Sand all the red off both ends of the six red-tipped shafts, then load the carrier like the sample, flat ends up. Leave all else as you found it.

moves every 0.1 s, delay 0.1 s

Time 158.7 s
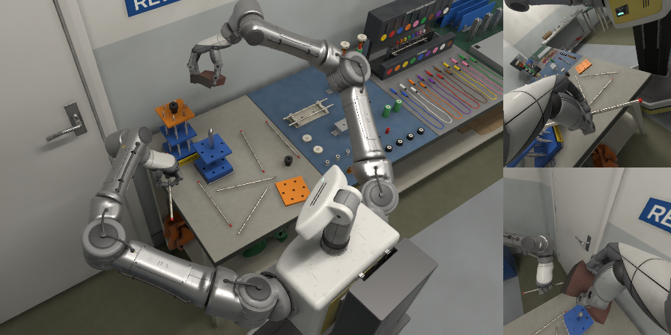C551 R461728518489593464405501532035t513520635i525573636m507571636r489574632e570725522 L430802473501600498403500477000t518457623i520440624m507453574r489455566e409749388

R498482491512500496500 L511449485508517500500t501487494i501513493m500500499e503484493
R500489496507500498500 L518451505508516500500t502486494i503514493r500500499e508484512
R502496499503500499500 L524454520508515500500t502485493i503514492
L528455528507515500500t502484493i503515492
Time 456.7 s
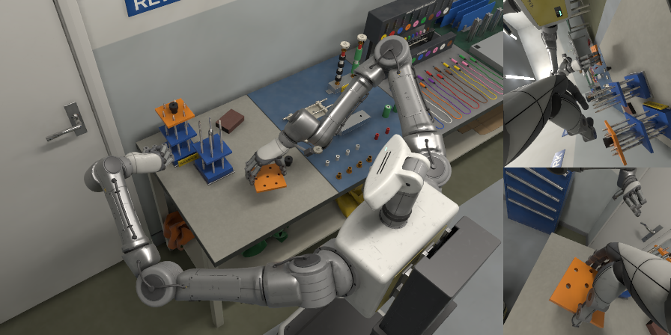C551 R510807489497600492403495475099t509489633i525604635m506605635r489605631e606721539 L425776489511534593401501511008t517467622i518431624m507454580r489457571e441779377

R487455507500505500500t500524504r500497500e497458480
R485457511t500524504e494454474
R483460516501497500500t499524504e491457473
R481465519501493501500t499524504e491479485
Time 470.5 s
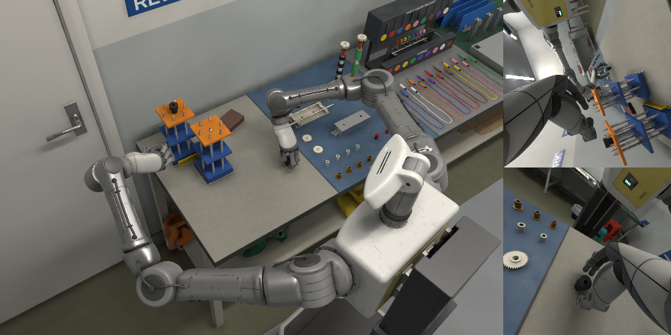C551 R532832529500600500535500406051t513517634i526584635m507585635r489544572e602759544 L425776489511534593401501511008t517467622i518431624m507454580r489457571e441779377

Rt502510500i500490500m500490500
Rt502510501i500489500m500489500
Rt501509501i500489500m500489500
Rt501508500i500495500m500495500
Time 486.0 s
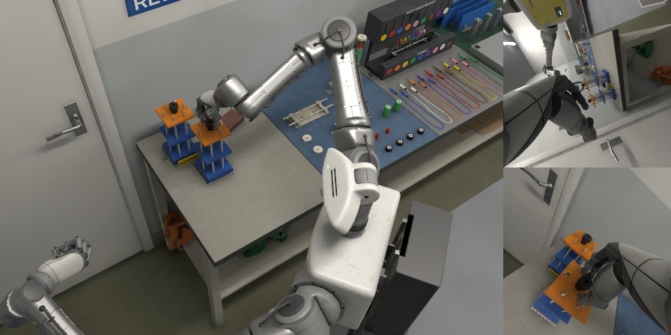C551 R462778522501600500421501561038t514523634i526578635m507578635r489543571e565706537 L377776405469534589406501467008t517467622i518431624m507454580r489457571e440778311

R502499501499446501500e529514507
R501499502499449501500
R500499502499452501500e504509504
R500498501499455501500e494515507
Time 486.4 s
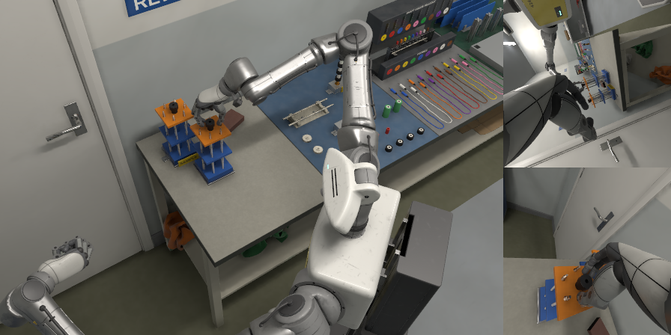C551 R463778522501600501400501492038t514523634i526578635m507578635r489543571e573711540 L377776405469534589406500467008t517467622i518431624m507454580r489457571e440779311

R500499501499455500500e485521510
R500499500499451500500e474522510
R500499499499447500500
R500498498499445500500
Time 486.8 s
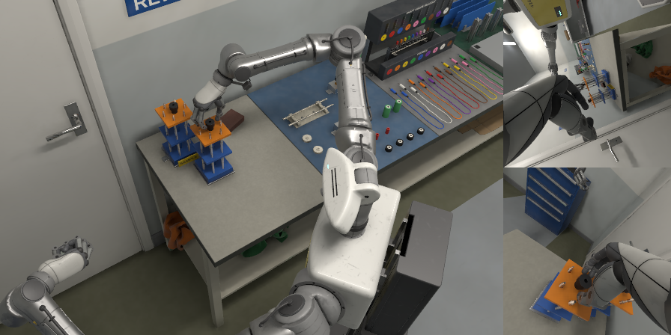C551 R462778523500600501421501439038t514523634i526578635m507578635r489543571e569717543 L377776405469534589406500467008t517467622i518431624m507454580r489457571e440778311

R500498498499443499500
R500499498499442499500e439512494
R500499498499442499500
R500499498499441499500e439510485
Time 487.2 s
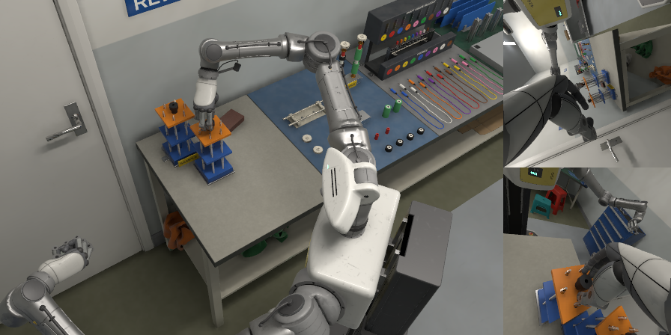C551 R462778523499600501489501401038t514523634i526578635m507578635r489543571e551722543 L377776405469534589406500467008t517467622i518431624m507454580r489457571e440778311

R500500498500450498500
R500500498500471498500
hold
hold
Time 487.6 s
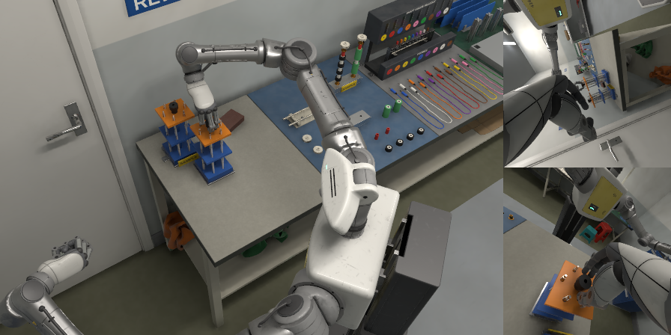C551 R462778522500600500543500410038t514523634i526578635m507578635r489543571e533725538 L377776404469534589406501467008t517467622i518431624m507454580r489457571e440779311

hold
hold
hold
hold
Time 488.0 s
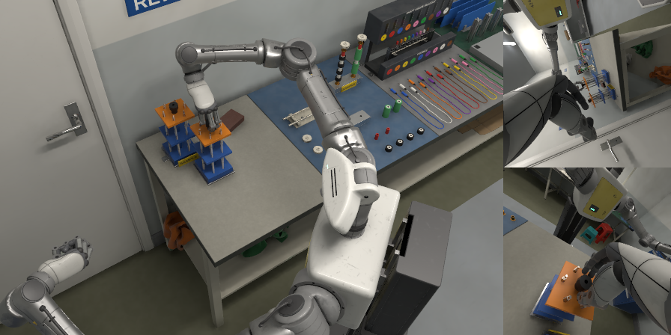C551 R462778522500600500543500410038t514523634i526578635m507578635r489543571e533725538 L377776405469534589406501467008t517467622i518431624m507454580r489457571e440779311

Rt500501500i500499500
Rt501504500i500496500m500496500
Rt501508500i500492500m500492500
Rt502510500m500490500
Rt501504500i500495500m500495500
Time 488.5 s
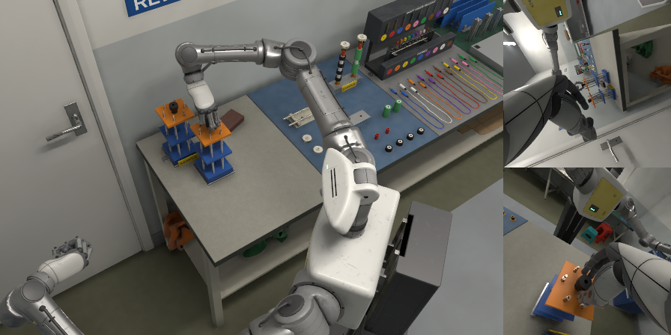C551 R462778522500600500543500410031t515527634i526574635m507575635r489543571e533725538 L377776405469534589406500467008t517467622i518431624m507454580r489457571e440779311

Rt500500499i500499500m499500500
Rt500505499i499497499m500498499r500500499
Rt501510497i499495498m500496498r500500497
R501499500500501501500t501512497m500495498
R501499499500517501500t501511497i499495499r500500497
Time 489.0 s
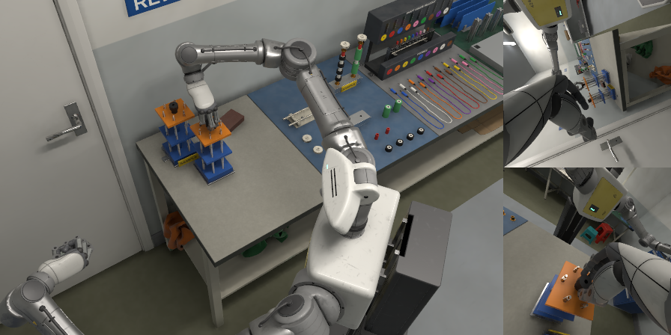C551 R462778522500600500543500410025t515530634i526571635m507571635r489543569e533725538 L377776405469534589406501467008t517467622i518431624m507454580r489457571e440779311

R502499499500537500500t501510498i499494499m500494498r500500497e528495509
R502499500500551500500t500510498r500500497
R502499500500554500500t500511498r500500497e546491510
R501499500500554501500t501511497r500501497
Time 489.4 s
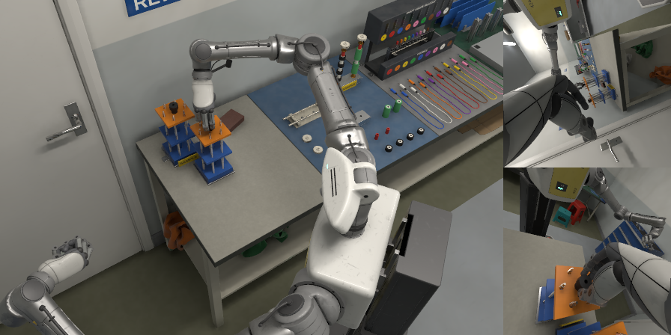C551 R462778522501600501492501400024t515530634i526570635m507571635r489543566e543723541 L377776405469534589406500467008t517467622i518431624m507454580r489457571e440778311

R501499500500554501500t501511497r500501497e547490504
R501499500500554501500t501511497r500501497
R501499500500554501500t500511497
R501499500500552502500t500511497r500501498e531490497
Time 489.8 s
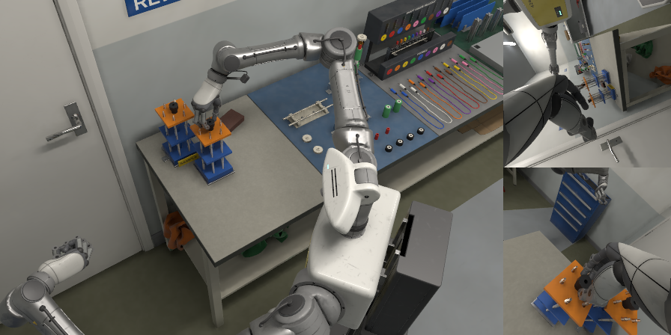C551 R462778522502600500426502433024t515530634i526570635m507571635r489544562e563719543 L377776405469534589406501467008t517467622i518431624m507454580r489457571e440779311

R501499499500549502500t500511497
R501499499500547501500t500511498r500502499
R500499499500548501500t501511497
R500499499501550501500t501511497
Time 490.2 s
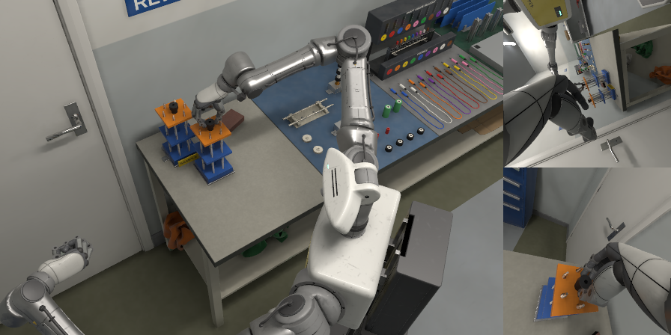C551 R462778522501600499400501496024t515529634i526570635m507570635r489546560e573716542 L377776405469534589406501467008t517467622i518431624m507454580r489457571e440778311

R501499499501552501500t501512497m499496499
R500499499501554500500t501512498e465489495
R500499500501555500500t501512498
R500499500501555500500t501512497e448481486
